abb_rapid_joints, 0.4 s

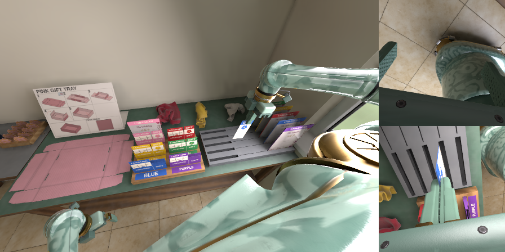R joints 75 101 -80 121 119 -92 -20, 303 -464 1038, 3 7 -100, -93 37 0, 0. L joints 1 5 -1 95 41 -111 38, 346 264 736, 0 0 -100, 0 -100 0, 110. Torso joints 397. Base. Head -32 48. Camera 113 -42 1433, 57 -35 -74, -53 -85 0
T_ROB_R: MoveAbsJ [74.9,100.9,-79.6,121.5,119.3,-92.2,-20.3], vmax, fine, tool0;
T_ROB_R: g_MoveTo 0.0;
T_ROB_L: MoveAbsJ [0.8,5.2,-1.2,95.2,41.4,-111.5,37.9], vmax, fine, tool0;
T_ROB_L: g_MoveTo 110.0;
Set_torso [397.4];
Set_base [0.0,0.0,0.0];
Set_head [-32.0,48.0];

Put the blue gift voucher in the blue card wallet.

T_ROB_R: MoveAbsJ [75.5,90.6,-72.0,128.6,123.9,-96.4,-1.7], vmax, fine, tool0;
T_ROB_L: MoveAbsJ [0.8,5.2,-1.2,95.1,41.4,-111.4,37.9], vmax, fine, tool0;
Set_base [-0.1,-0.1,0.0];
